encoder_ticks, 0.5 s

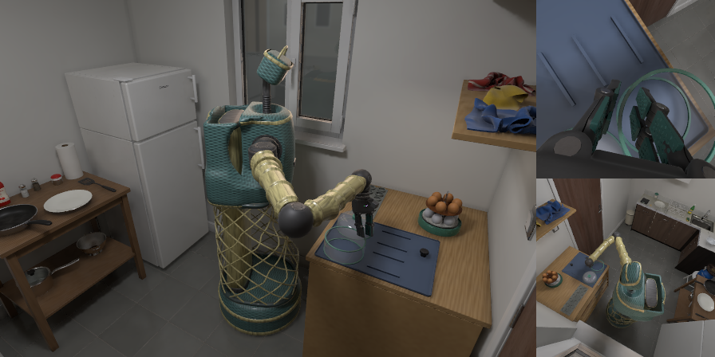R joints 94 72 81 136 68 103 132, 546 -387 101, 15 -40 -90, -94 -35 0, 26. Torso joints 659. Base. Camera 320 -1563 956, -15 87 -47, 99 17 0
3116,2867,2965,3590,2819,3214,3546,26,659,0,0,2048

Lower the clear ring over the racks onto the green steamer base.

3108,2866,2956,3589,2807,3206,3549,26,659,0,0,2048
